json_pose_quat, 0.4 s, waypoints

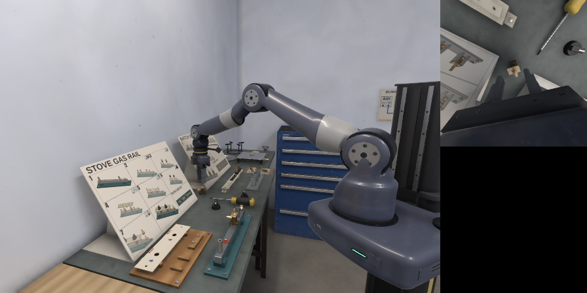R 353 -572 78, 1 0 -100, -7 100 0, 44. Base. Camera 631 390 438, -36 -91 -20, -93 37 -2
{"arm": {"position": [0.353, -0.572, 0.078], "rotation": [0.003, -0.033, 0.999, -0.001], "gripper": 0.044}, "base": [0.000, 0.000, 0.000]}

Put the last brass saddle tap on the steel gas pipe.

{"arm": {"position": [0.351, -0.571, 0.046], "rotation": [-0.001, -0.046, 0.999, -0.002]}}
